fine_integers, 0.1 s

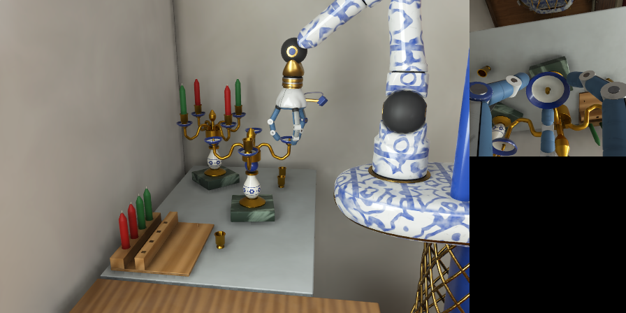R 364 -77 1050, 4 3 -100, 60 80 5, 55, tips 0 -35 146, 31 17 147, -31 18 146. Base. Camera 258 1178 1395, 21 -93 -30, -98 -21 -3
36417,-7653,105035,9875,29538,615,5502,0,-3482,14645,3115,1738,14664,-3118,1809,14631,0,0,0

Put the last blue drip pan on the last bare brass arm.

36325,-7617,107115,9873,29539,614,5844,0,-3630,14633,3315,1838,14664,-3318,1909,14631,4,13,2
